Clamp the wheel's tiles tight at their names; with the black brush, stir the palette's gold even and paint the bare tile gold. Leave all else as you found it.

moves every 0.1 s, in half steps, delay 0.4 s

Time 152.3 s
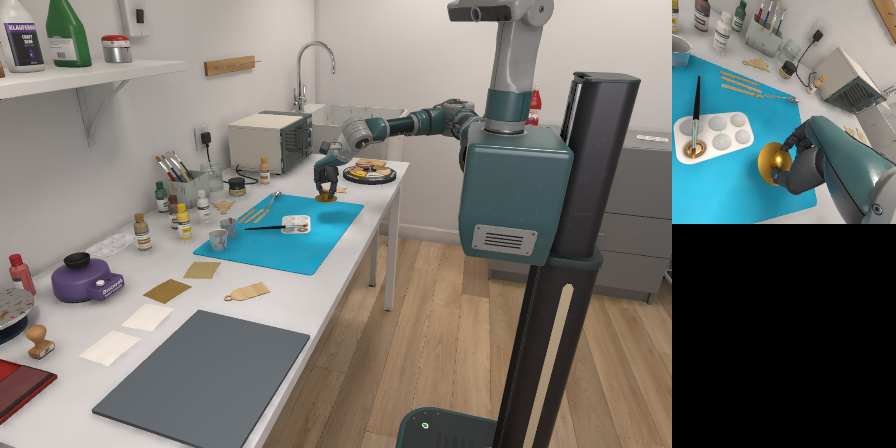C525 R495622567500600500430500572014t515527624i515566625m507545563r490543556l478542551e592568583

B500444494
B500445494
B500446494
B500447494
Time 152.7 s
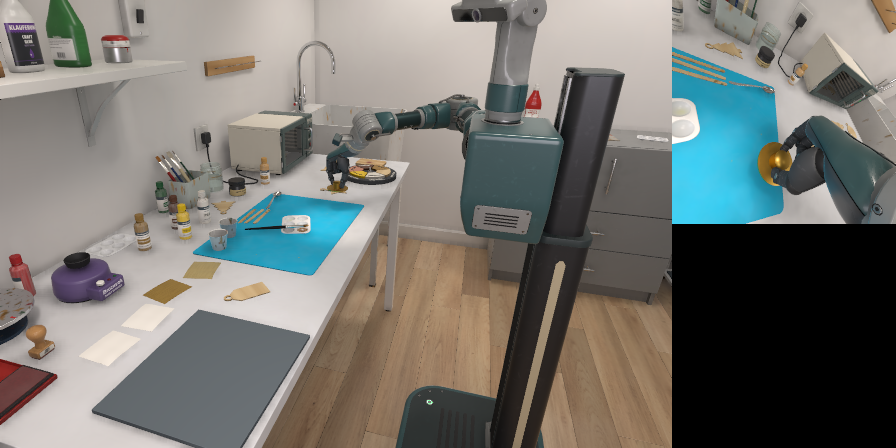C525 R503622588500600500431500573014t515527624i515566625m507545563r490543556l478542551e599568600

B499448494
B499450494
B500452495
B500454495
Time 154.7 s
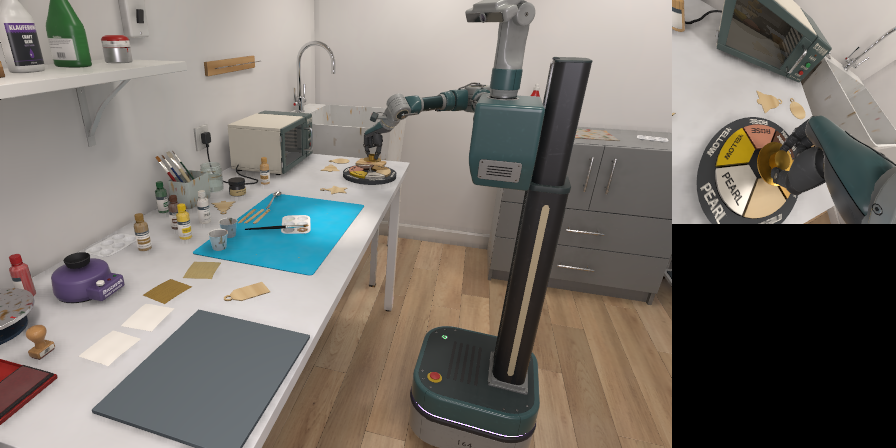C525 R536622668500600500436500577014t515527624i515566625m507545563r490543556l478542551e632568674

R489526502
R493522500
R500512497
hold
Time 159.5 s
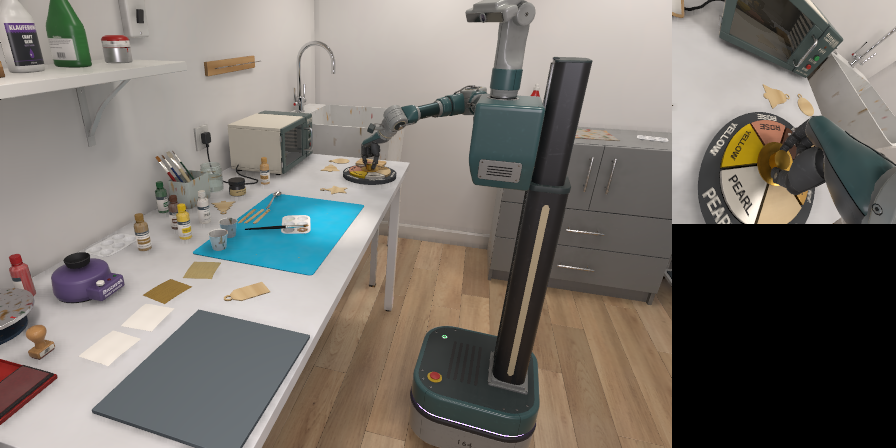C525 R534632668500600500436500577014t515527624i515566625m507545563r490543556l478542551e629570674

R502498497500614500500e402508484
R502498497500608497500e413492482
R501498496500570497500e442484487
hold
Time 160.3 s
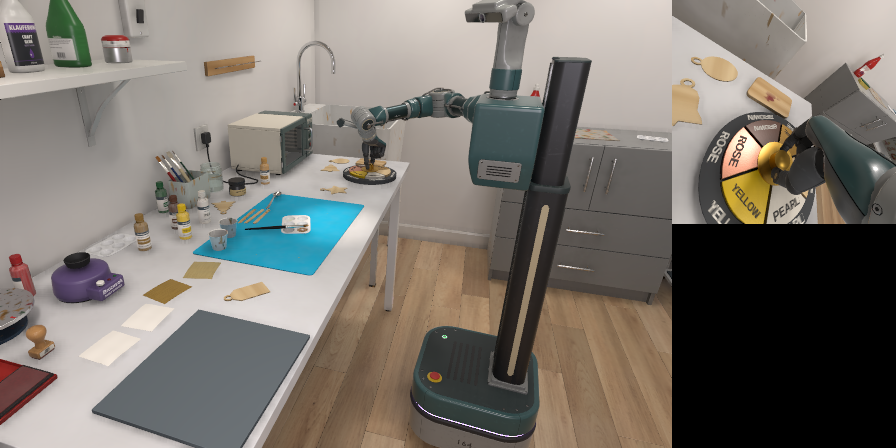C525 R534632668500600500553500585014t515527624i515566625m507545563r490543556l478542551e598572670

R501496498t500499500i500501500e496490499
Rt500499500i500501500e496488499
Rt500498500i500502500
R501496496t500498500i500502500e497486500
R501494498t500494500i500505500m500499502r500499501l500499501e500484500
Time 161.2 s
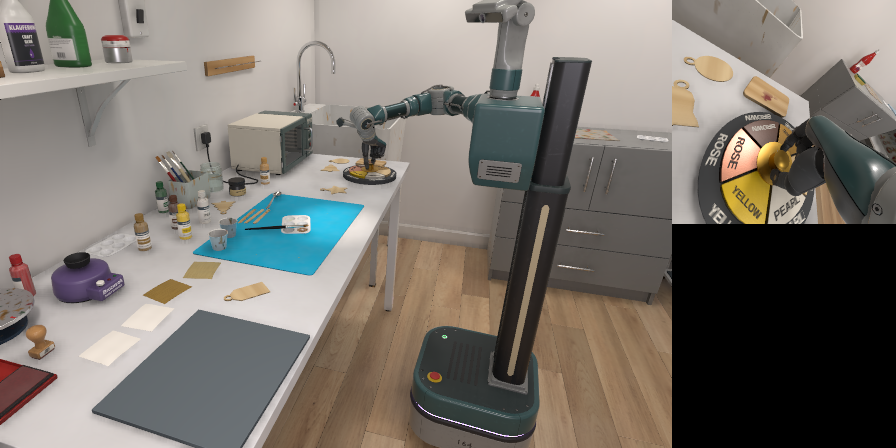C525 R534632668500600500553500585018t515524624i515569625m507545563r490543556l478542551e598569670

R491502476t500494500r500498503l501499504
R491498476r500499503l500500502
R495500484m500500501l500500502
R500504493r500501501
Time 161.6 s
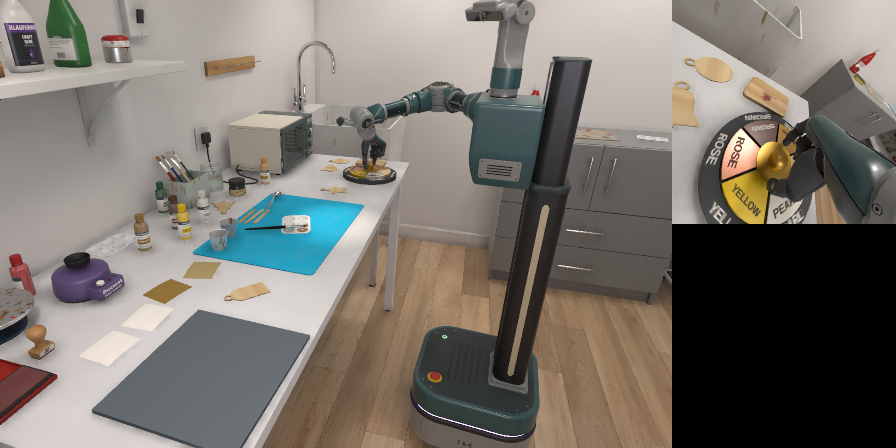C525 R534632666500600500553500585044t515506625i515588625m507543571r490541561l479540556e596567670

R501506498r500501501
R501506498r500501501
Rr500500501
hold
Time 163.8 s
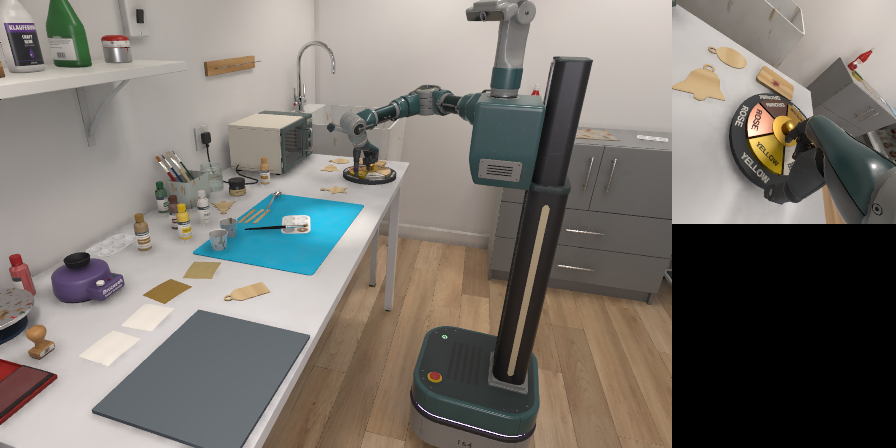C525 R525634654501600501553499585049t515503625i513590625m506543574r490540566l479539560e585569665

R529504524499500502500i502503500
R536504512i501506500
R542504501i500509500
R542504487i498508499
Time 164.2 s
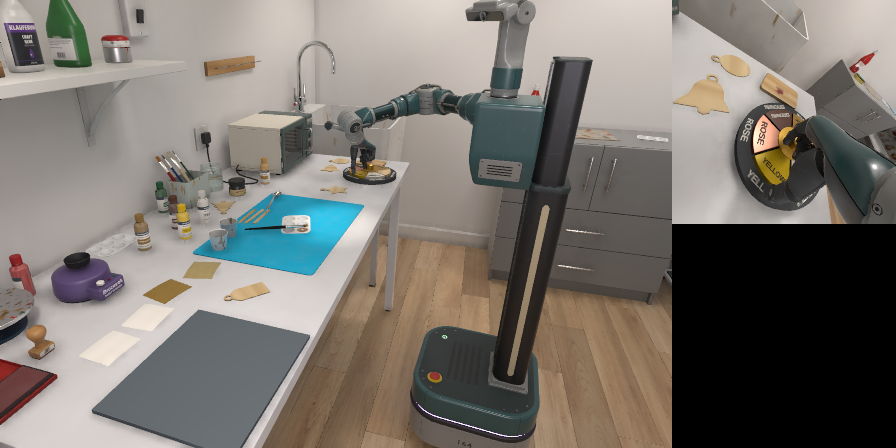C525 R524633661501600501553499585045t515503625i516583626m506543574r490540566l479539560e587568666

R535504474i497504499
R521504466i498503499
R509502462i498501500
R496502462i498500500
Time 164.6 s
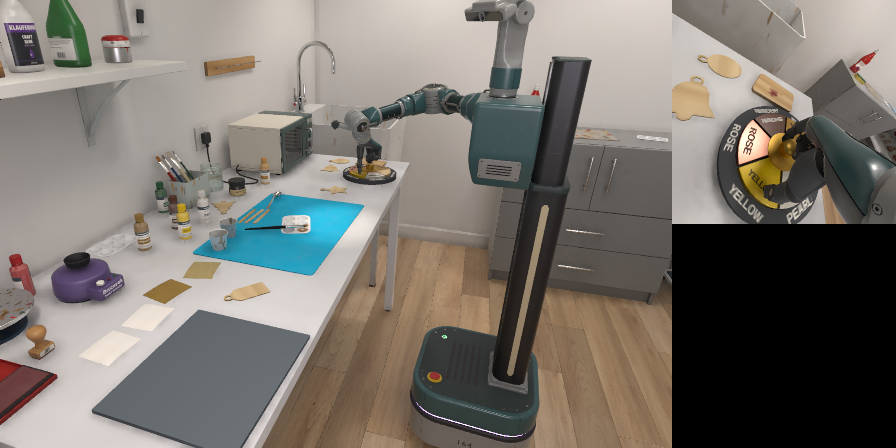C525 R531634663500600501553499585049t515503625i518589626m506543574r490540566l479539560e592568668

R485502464i498497500
R475504474
R468504483i499494501
R464502495i500493501
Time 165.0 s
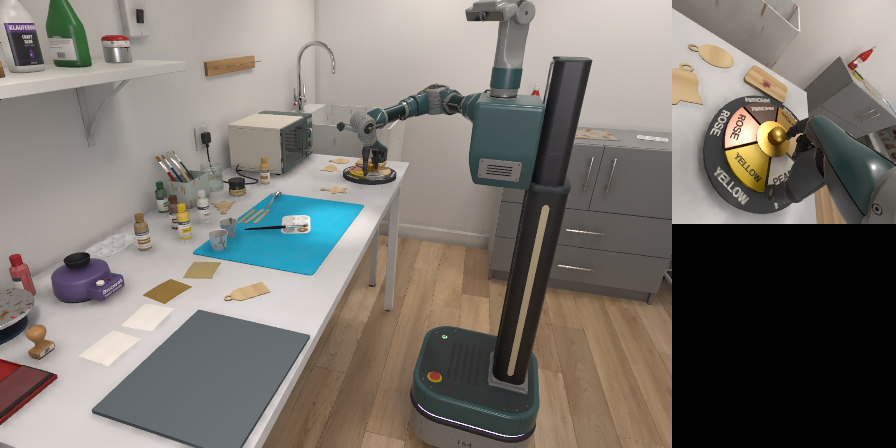C525 R534634657500600501553499585052t515503625i516595625m506543574r490540566l479539560e594569669

R464504508i501492502
R470504520i503493501
R480506530i504494501
R493506535
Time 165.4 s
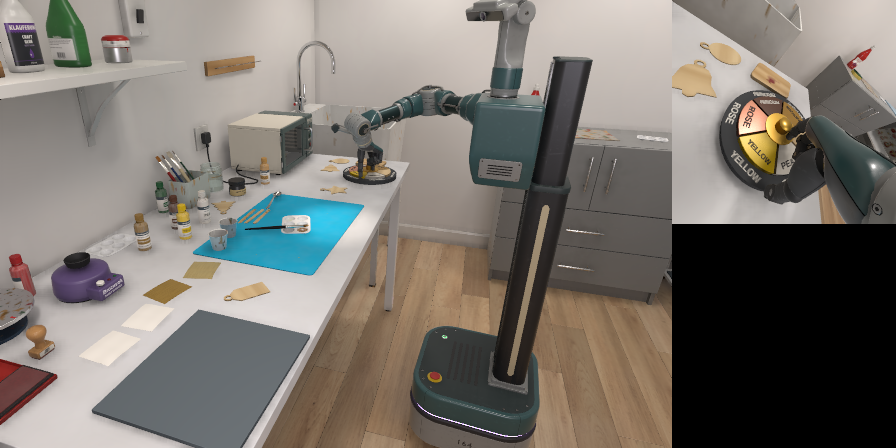C525 R528634652501600501554499584051t515503625i512594624m506543574r490540566l479539560e586570666

R507506538i504497501
R519506532i504500501
R531506526i503503500
R536506515i501505500
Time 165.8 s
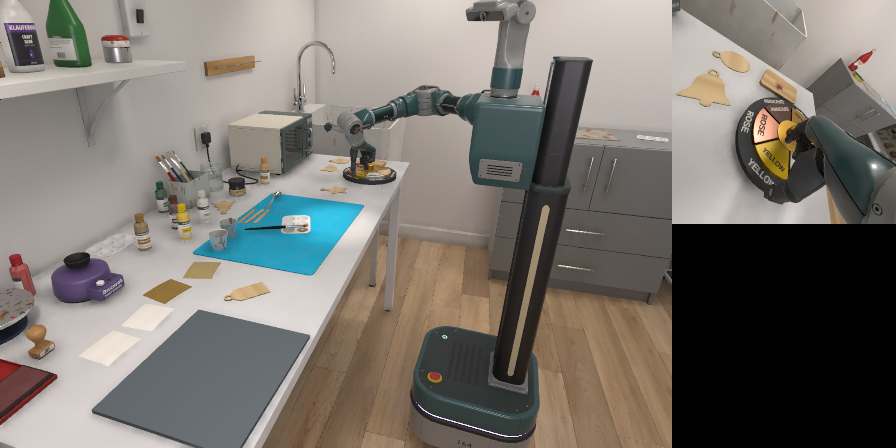C525 R523634658501600501554499584047t515503625i514587625m506543574r490540566l479539560e584569665

R542506501i500506500
R535504494i500506500
Ri499503500
R505504496i499503499
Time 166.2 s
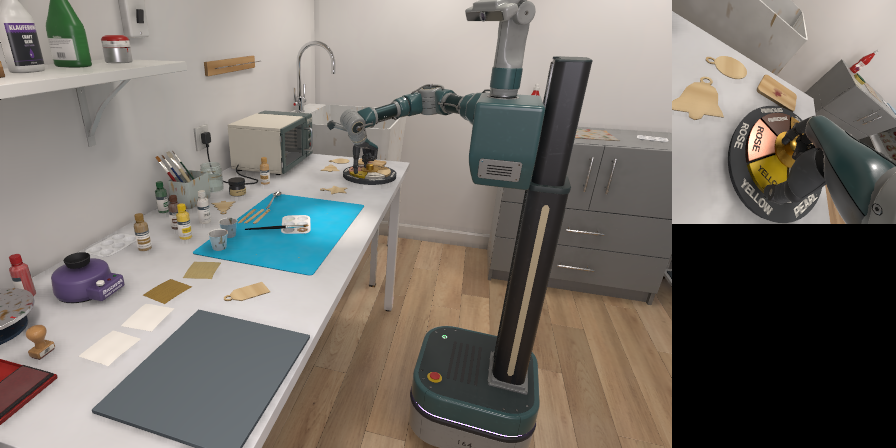C525 R527634663500600501553499585047t515503625i518586626m506543574r490540566l479539560e590569667

Ri498503499
hold
R509504492i497502500
R517504480
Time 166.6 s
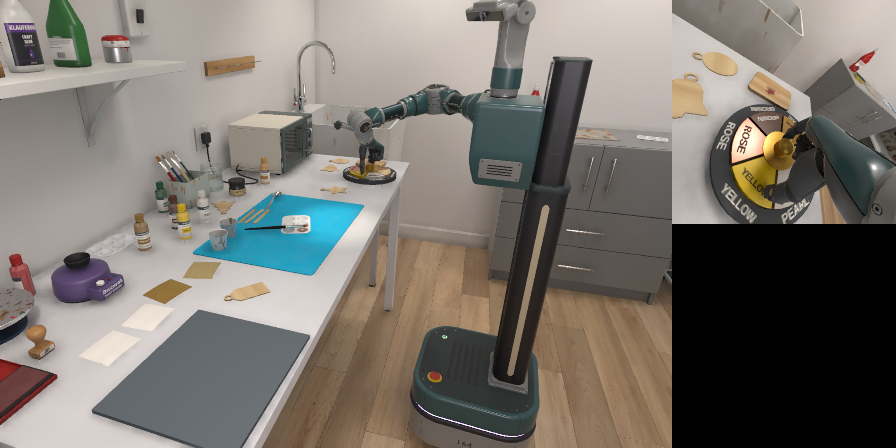C525 R532634663500600501553499585049t515503625i518590626m506543574r490540566l479539560e593569669

R519504472i497501500
R513504467i498499500
R502504464
R489504464i499497500
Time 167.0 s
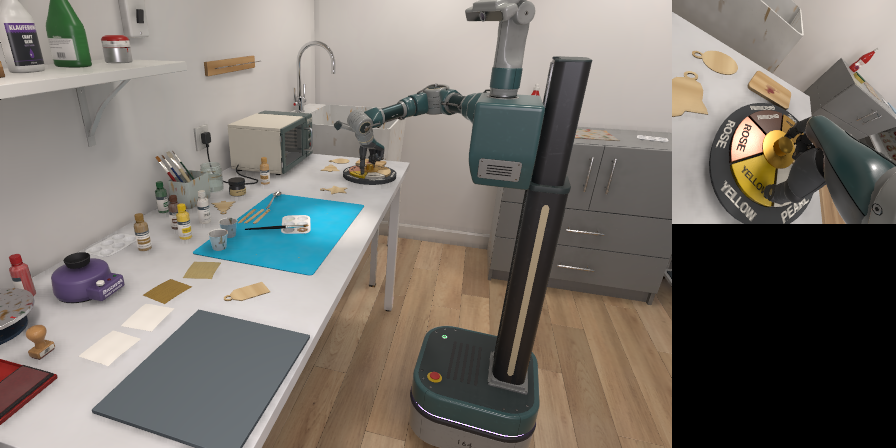C525 R532634662500600501553499585050t515503625i516592625m506543574r490540566l479539560e594569669

R479504469i500495500
R470502480
R466502492i502493501
R466504502i502493501
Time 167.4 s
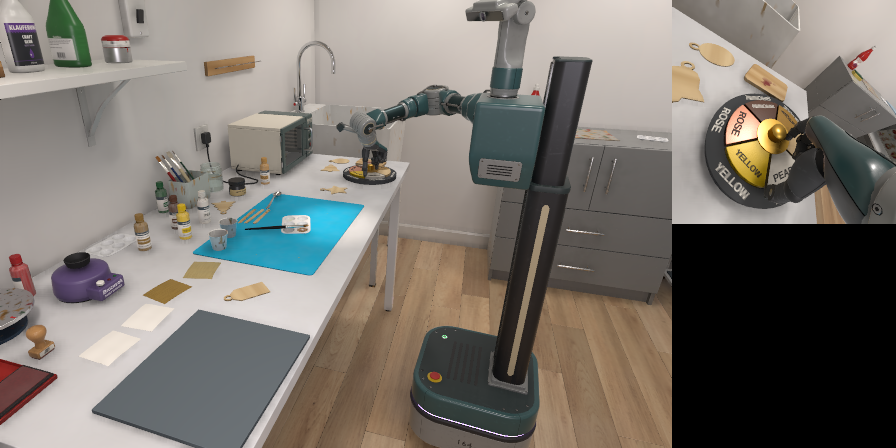C525 R534634656500600501553499585052t515503625i514595625m506543574r490540566l479539560e593569669

R469504511i503493501
R473504522
R484504531i504495501
R496504535
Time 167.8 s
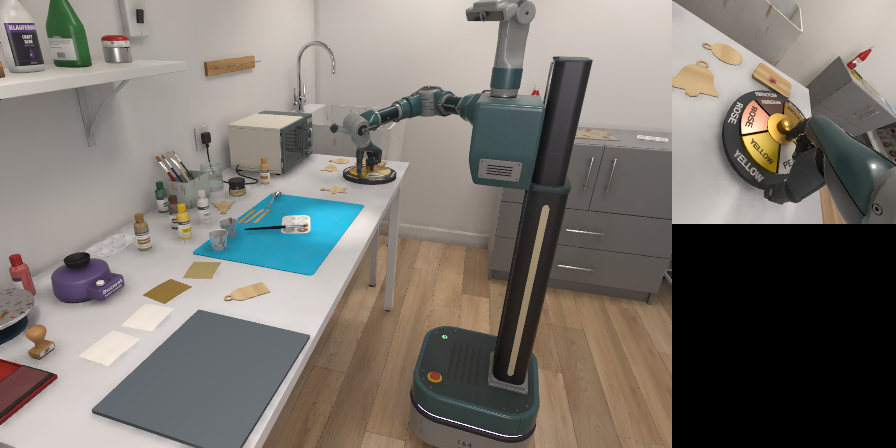C525 R527634653501600501554499584050t515503625i512592625m506543574r490540566l479539560e585570665

R507504533i503498501
R517506530i503501501
R520506523
Ri501504500
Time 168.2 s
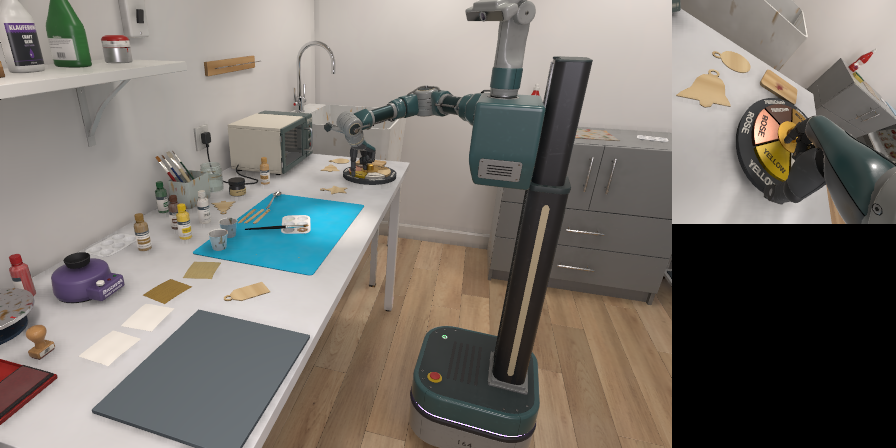C525 R523634658501600501553499584047t515503625i515587625m506543574r490540566l479539560e584570665

Ri500505500
Ri500506499
Ri500506499
Ri500505499
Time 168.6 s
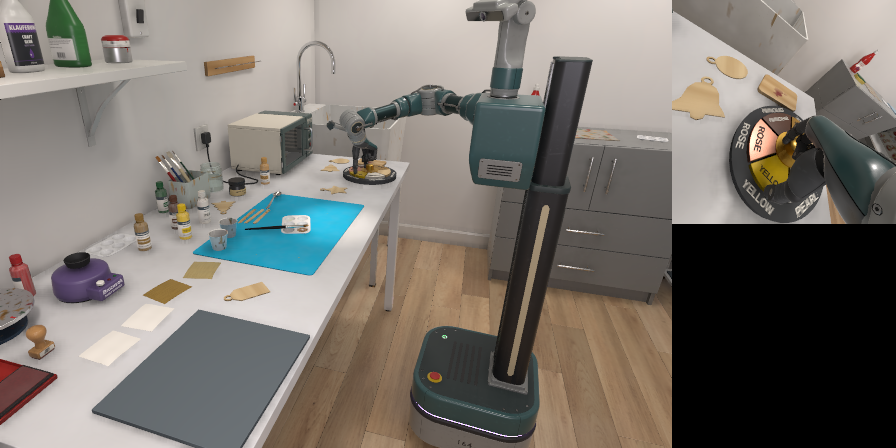C525 R526634663501600501553499585047t515503625i517586626m506543574r490540566l479539560e588569667

Ri500505500
R501498498500500500500i500504500
R501486498499482502500e512480507
R503470500497456500500i499500500
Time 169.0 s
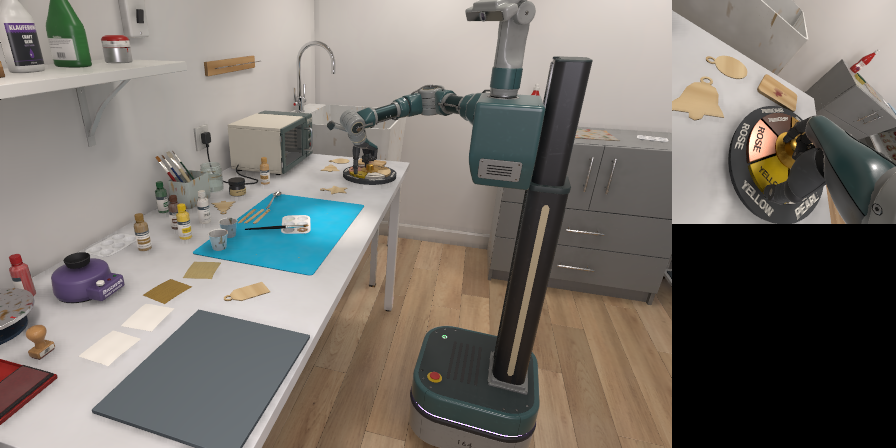C525 R526634663501600501553499585049t515503625i516590625m506543574r490540566l479539560e588569667

R510464500497432500500i499498500e557462521
R516470505500416500500
R521480508500408500500i500498500
R524492511500406500500
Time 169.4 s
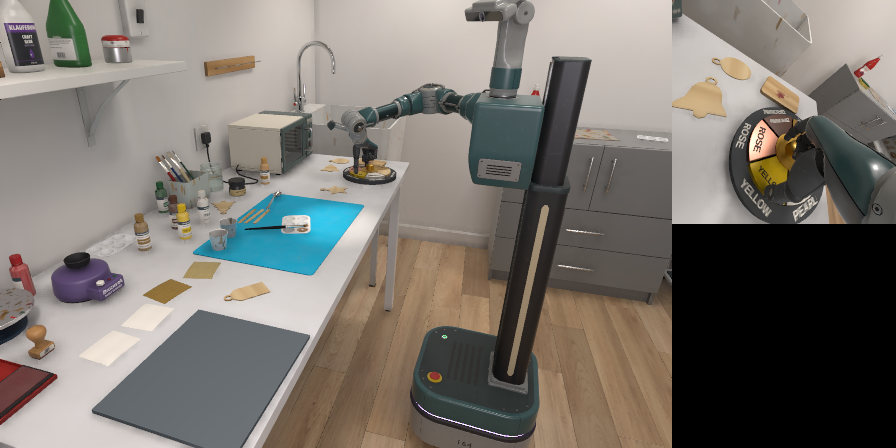C525 R525633663500600500545500589051t515503625i516593625m506543574r490540566l479539560e589568667

R530498513500406500500
R534498515500408500500
R526498512499436502500
R512498504500472503500
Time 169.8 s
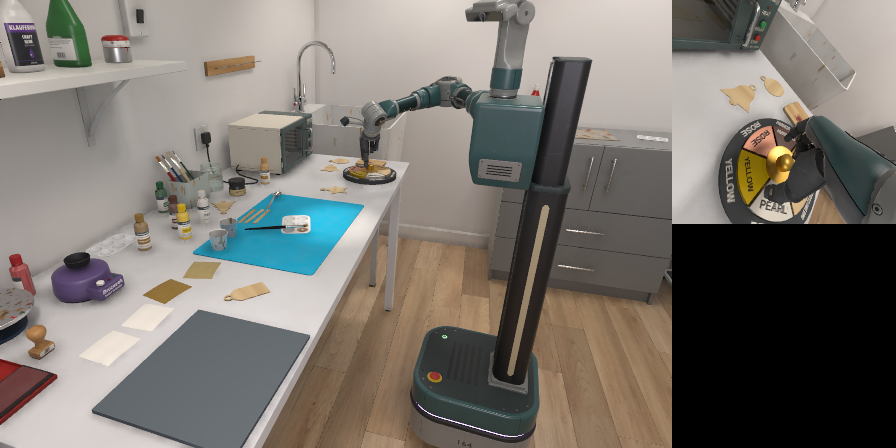C525 R529627665501600499485501599049t515503625i515591625m506543574r490540566l479539560e605562672

hold
R500500497500500500500
hold
hold
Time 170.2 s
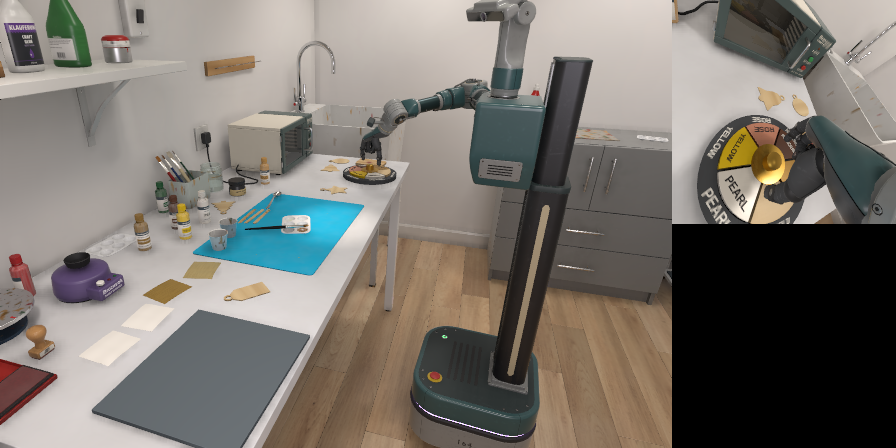C525 R535627668501600500436501577049t515503625i515591625m506543574r490540566l479539560e629565674

hold
Rt500498500i501503501m500500507
Rt500493500i504509500m499504525
Rt500488499i506511499m499529544
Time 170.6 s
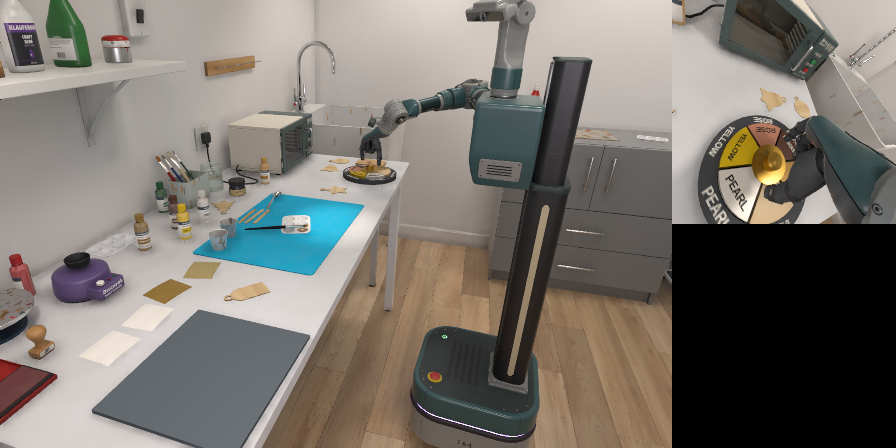C525 R534627668501600500436501577049t515503625i515591625m506543574r490540566l479539560e629565674

Rt500488498i506510499m500553541
Ri505507499m501552523
Rm501535505
Rm501516500
hold
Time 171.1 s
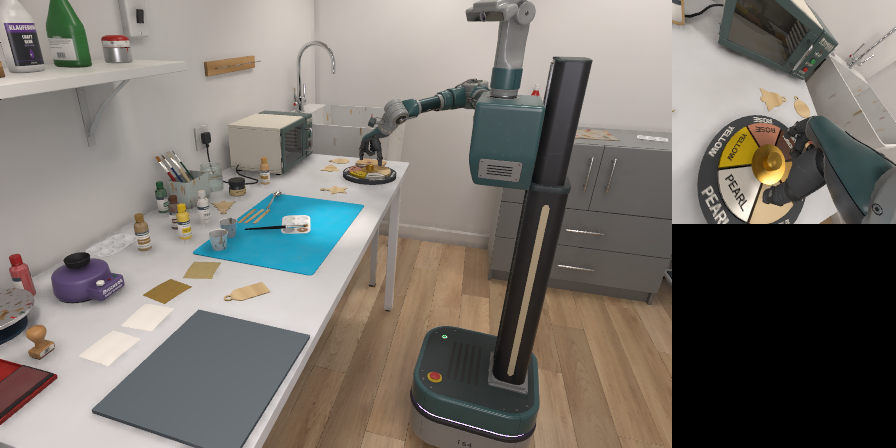C525 R534627668501600499436501577071t515493624i520601625m505558612r490540566l479539560e629565674

hold
hold
hold
hold
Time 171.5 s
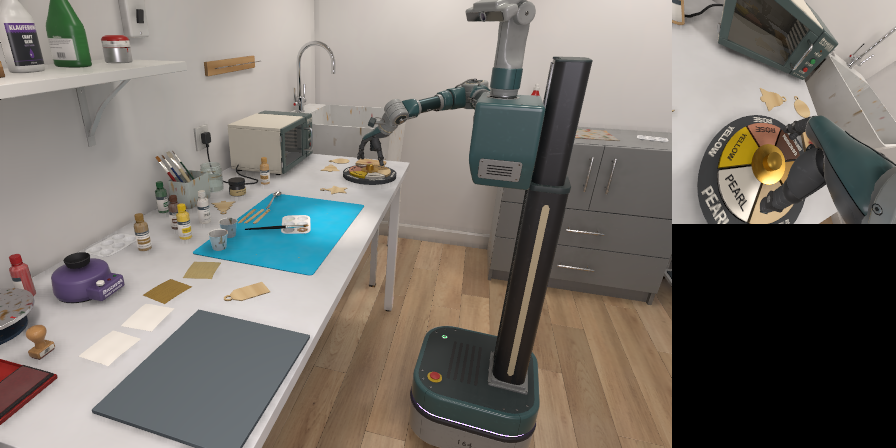C525 R534627668501600499436501577096t515488623i524606624m506604625r490540566l479539560e629565674

hold
R500506497t500508502i500498501m500498500
R500512497t500513502i500492501m500492500
R500516497t500516501i500488501m500488500
R498514499t500512500i500488500m500488500
R500514497t500510500i500489500m500488500
R500514497502500501500t500511500i500489500m500488500
R500508497t500514500i500489500m500488500
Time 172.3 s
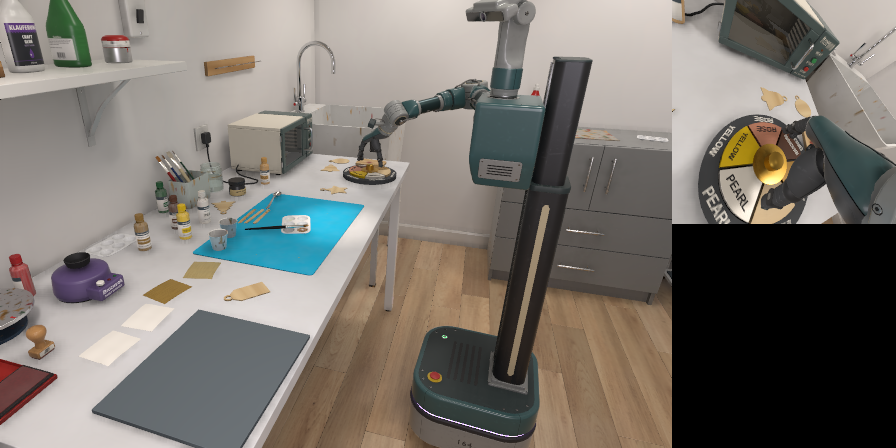C525 R534629668501600499436501577087t515498625i524599626m506601625r490540566l479539560e629565674

Rt500510500i500489500m500488500
Rt500503500i500494500m500495500
Rt500502500i500495500m500495500
Rt500503499m500497499
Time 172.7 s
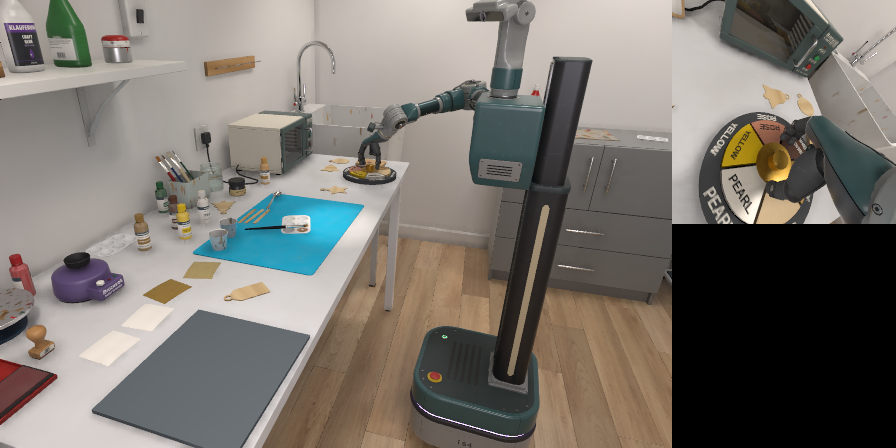C525 R534632668500600500436500577057t515513625i524584626m506585625r490540566l479539560e628566674

Rt501517497i499491499m500491498r500501498l500500498
Rt500503500i500495500m500496500r500500501l501500500
Rt500504501i500492500m500492501r500500501
Rt500495501i501490500m500490501l500500501
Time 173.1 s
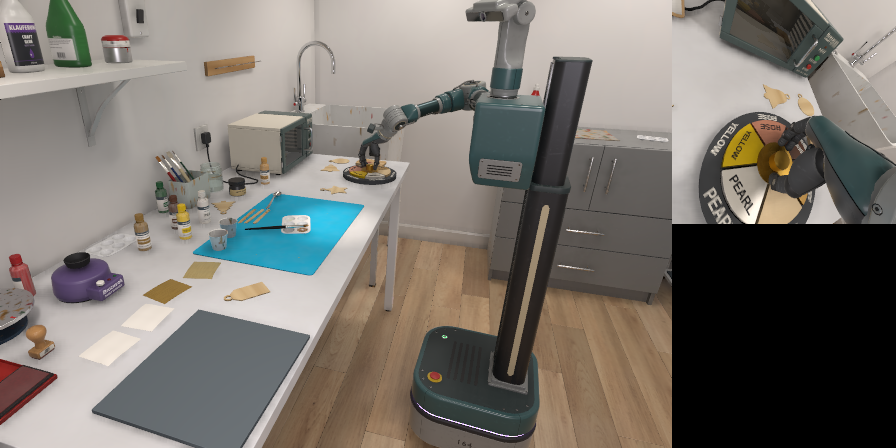C525 R534632668500600500436500577042t515519625i524576626m506576625r490540566l479539560e628566674

Rt501504499i500497499m500498499
Rt502518495i499495498m500496497r500500498l500500498
Rt503532488i498488495m499490494r500500497
Rt504536485i498483494m499484493l501500497
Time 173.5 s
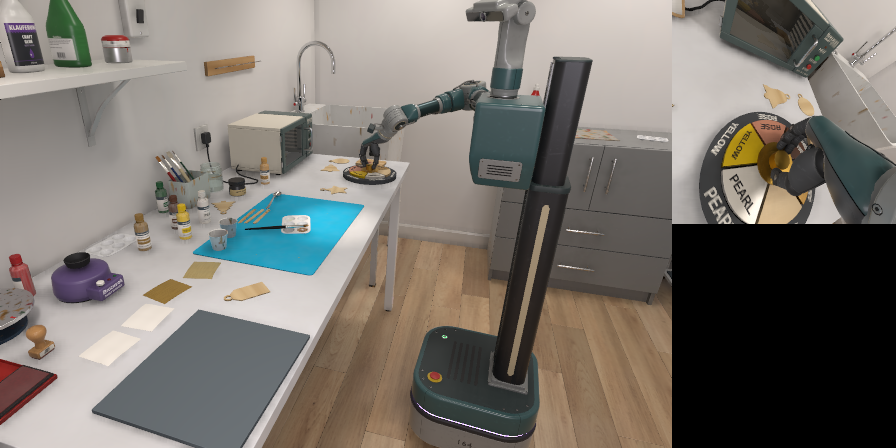C525 R534632668500600500436500577027t515526625i523567626m506568625r490540566l479539559e628566674

Rt504533486r500500497
Rt504535485i497481493m500482492r500500497l501500497
Rr500500497
Rr500500497l500500498
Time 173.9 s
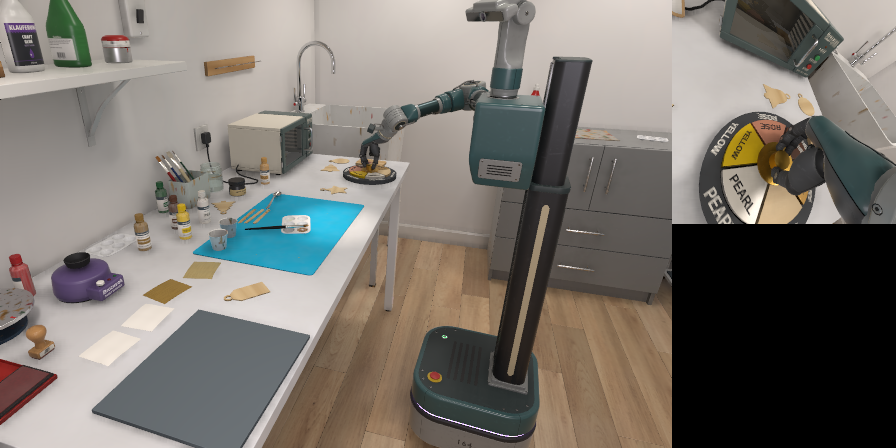C525 R534633667500600500436500577022t515529624i524565625m506566624r490540564l479539558e628566674

R501498498m499483493r500500497l500500498
R501504498
R501508498500504500500r499501498l500501498
R501514498500522500500
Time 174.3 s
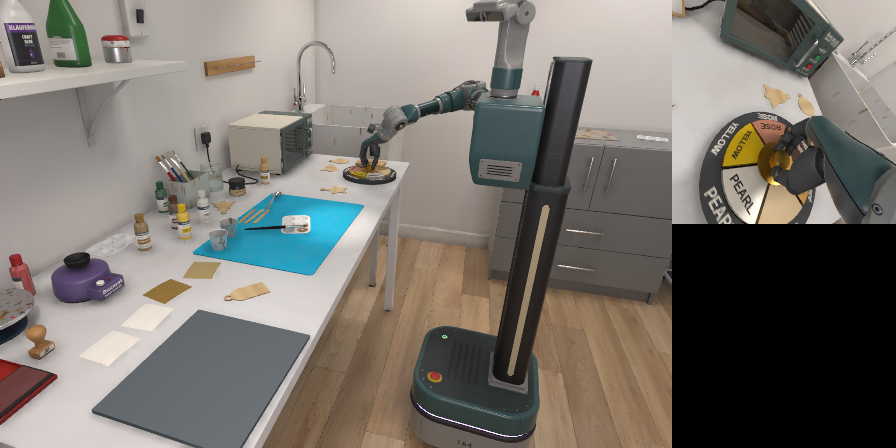C525 R534632668500600500436500577021t515529624i525564625m507566624r491540560l479539555e628566674

R501516498500542500500
R501514498498554499500t504536484i496484494r500501499l500501499
R503514500498558499500
R503514500498558499500
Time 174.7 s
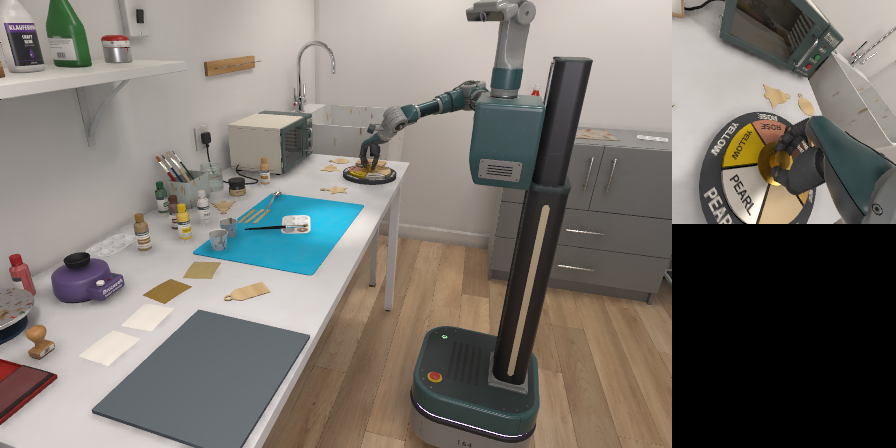C525 R534633667500600500438500578021t515529624i525563624m506565624r490540558l479540552e626566674

R504514498500556497500t505536484r500502499l500501499
R504514498500556497500
R504514498498556499500
R504514498498556499500
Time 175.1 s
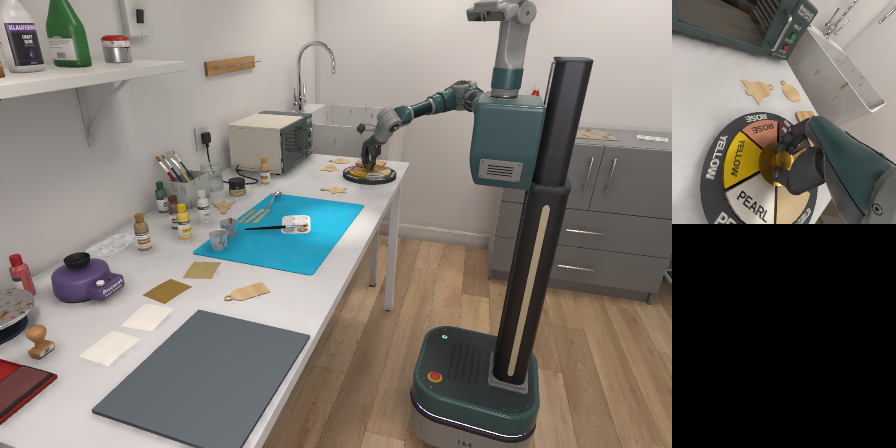C525 R533633668499600500472500596020t514529624i523563624m506565624r490541557l478541551e615566674

R505514496498558499500
R505512496498558499500
R505512496498556499500
R505514496498556499500
